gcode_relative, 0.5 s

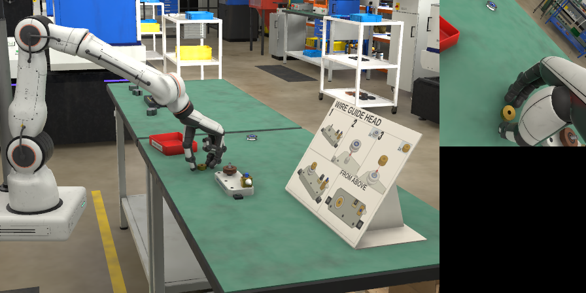R 584 72 23, -1 0 -100, 84 54 -1, 40, tips 21 35 177, 34 96 179, 9 95 178, -14 58 86, -31 57 77. Base. Camera 635 -1826 620, 0 96 -27, 100 0 0

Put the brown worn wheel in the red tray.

G91 G1 X5.9 Y-6.8 Z45.3 A-1.5 B-1.4 C1.0 S38.4
M100 (thumb) 0.0 1.1 0.0
M100 (index) 0.0 -0.4 -1.0
M100 (ring) 0.1 -0.4 3.1
M100 (little) -0.7 0.4 0.9
